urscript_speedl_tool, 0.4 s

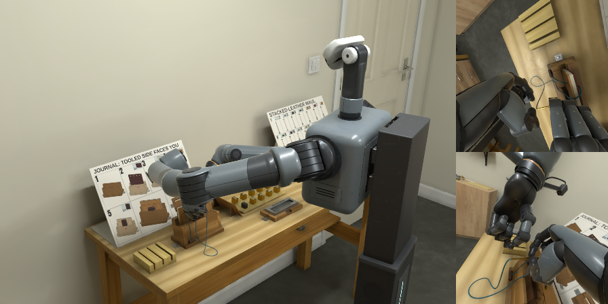R -112 908 1648, -12 92 -39, -91 -25 -33, 0, tips 17 39 107, 24 51 109, 6 44 69, -13 41 61. L -84 893 1608, 54 58 60, 4 -74 67, 5, tips 17 -31 107, 25 -61 110, 6 -44 75, -13 -40 67. Base. Camera 1058, 0 39 92, 100 -1 0

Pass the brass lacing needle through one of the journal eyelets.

speedl(in_tool([0.000, 0.000, 0.000, 0.00, 0.00, 0.00]), a=5) # right
rq_move(255) # right
set_thumb([0.000, 0.000, 0.000]) # right
set_index([0.000, 0.000, 0.000]) # right
set_middle([0.000, 0.000, 0.000]) # right
set_ring([0.000, 0.000, 0.000]) # right
speedl(in_tool([0.011, 0.000, 0.055, 0.00, 0.00, 0.00]), a=5) # left
rq_move(243) # left
set_thumb([0.000, 0.000, 0.000]) # left
set_index([0.000, 0.000, 0.000]) # left
set_middle([0.000, 0.000, 0.000]) # left
set_ring([0.000, 0.000, 0.000]) # left
set_base([0.000, 0.000, 0.000])
